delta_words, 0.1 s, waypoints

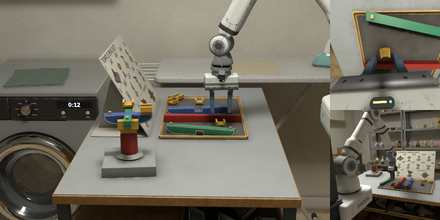R 178 580 1768, 0 100 0, -100 0 -1, 46. Base. Camera 648, -1 31 95, 100 2 0

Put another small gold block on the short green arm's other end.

R down 25 B500500500
